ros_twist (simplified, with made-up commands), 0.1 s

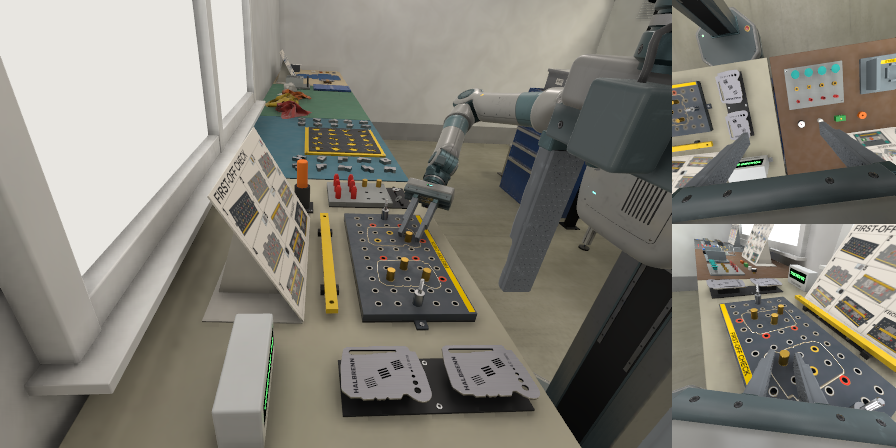R 469 -198 20, 49 71 -50, 83 -57 -1, 35. L 570 430 313, 0 0 -100, 0 100 0, 128. Base. Camera 746 581 485, -9 -87 -49, -100 7 6

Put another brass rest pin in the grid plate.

right_twist: {linear: {x: 0.001, y: 0.001, z: 0.015}, angular: {x: 0.00, y: 0.00, z: 0.00}}
right_gripper: {position: 0.035}
left_twist: {linear: {x: 0.000, y: 0.000, z: 0.000}, angular: {x: 0.00, y: 0.00, z: 0.00}}
left_gripper: {position: 0.128}
cmd_vel: {linear: {x: 0.000, y: 0.000}, angular: {z: 0.00}}
